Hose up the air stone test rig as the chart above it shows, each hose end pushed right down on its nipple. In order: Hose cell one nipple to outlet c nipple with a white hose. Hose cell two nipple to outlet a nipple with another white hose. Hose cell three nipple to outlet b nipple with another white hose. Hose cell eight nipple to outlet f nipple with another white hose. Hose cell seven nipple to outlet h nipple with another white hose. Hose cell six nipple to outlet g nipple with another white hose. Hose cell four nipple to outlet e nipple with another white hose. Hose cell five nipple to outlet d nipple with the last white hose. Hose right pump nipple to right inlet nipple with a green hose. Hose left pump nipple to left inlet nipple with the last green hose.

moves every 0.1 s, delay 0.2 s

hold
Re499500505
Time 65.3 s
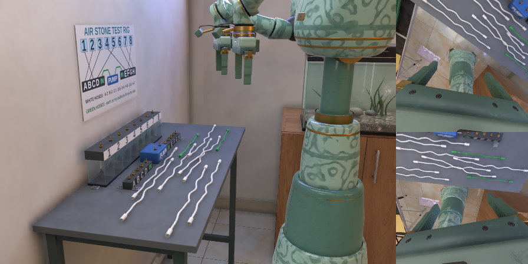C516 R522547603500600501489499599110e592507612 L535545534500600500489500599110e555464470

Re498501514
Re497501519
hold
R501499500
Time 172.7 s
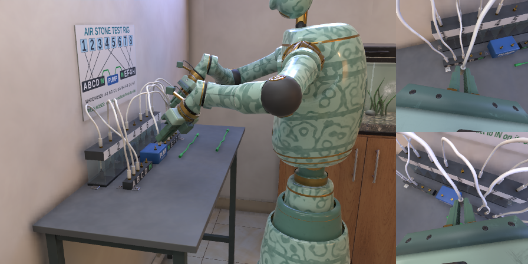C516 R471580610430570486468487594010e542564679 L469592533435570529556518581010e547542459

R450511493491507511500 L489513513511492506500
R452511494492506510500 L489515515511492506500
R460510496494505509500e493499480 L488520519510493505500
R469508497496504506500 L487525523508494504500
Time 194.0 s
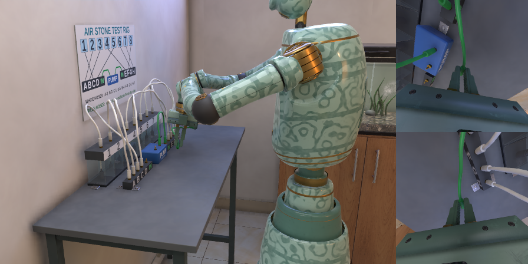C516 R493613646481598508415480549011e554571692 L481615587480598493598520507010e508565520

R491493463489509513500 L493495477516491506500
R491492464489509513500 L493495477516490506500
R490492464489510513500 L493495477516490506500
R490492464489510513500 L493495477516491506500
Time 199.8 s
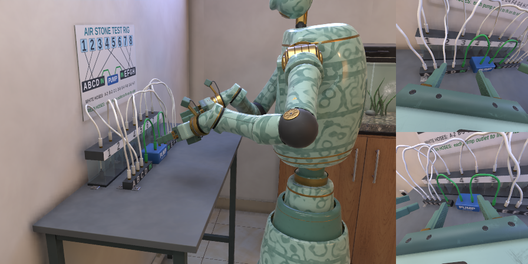C516 R485587592408537489488500599070e565598656 L474593545424543549554500584070e559561460

R501499500
L500500500
hold
hold
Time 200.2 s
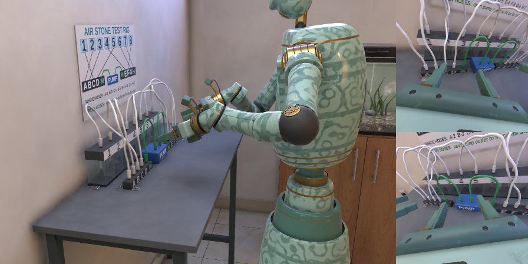C516 R485587592408537489488500599070e565598656 L474592544424543549554500584070e559560460

hold
hold
hold
hold
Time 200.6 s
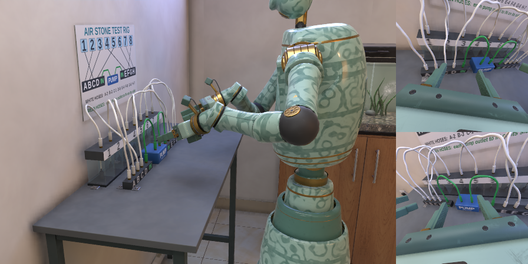C516 R485586592408537489488500599070e566598655 L474592544424543549554500584070e559560460

hold
hold
hold
hold
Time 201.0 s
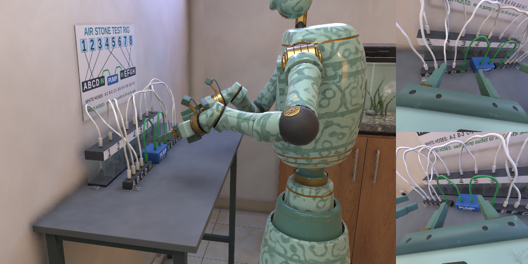C516 R485586592408537489488500599070e566598655 L474592544424543549554500584070e559560460

done
